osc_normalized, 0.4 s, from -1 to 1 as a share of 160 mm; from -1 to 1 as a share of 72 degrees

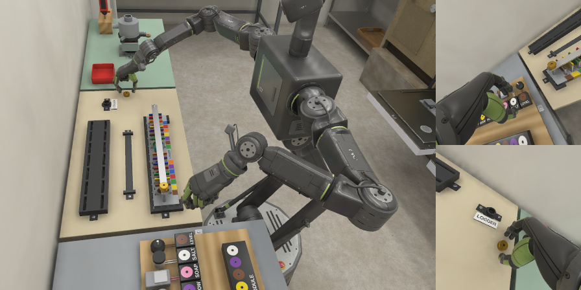R 533 -467 32, 0 0 -100, 97 -25 0, 42, tips 15 18 125, 24 75 125, 6 75 126, -10 40 66, -21 39 59. L 401 328 192, 1 0 -100, -100 -1 -1, 38, tips 15 -21 124, 23 -73 125, 6 -73 125, -10 -40 66, -21 -39 60. Base. Camera 594 897 947, -26 -69 -67, -96 28 9

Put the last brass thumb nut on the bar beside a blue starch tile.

[0.005, -0.001, -0.076, 0.000, 0.000, 0.000, 0.42, 0.001, 0.033, 0.000, 0.000, -0.046, 0.000, 0.000, -0.051, 0.000, 0.000, 0.000, 0.000, 0.000, 0.000, 0.000, 0.272, -0.544, -0.189, -0.012, 0.000, 0.374, 0.30, 0.005, -0.017, 0.000, 0.000, 0.013, 0.000, 0.000, 0.018, 0.000, 0.000, -0.006, 0.001, 0.000, 0.000, 0.000, 0.000, 0.000, 0.000]
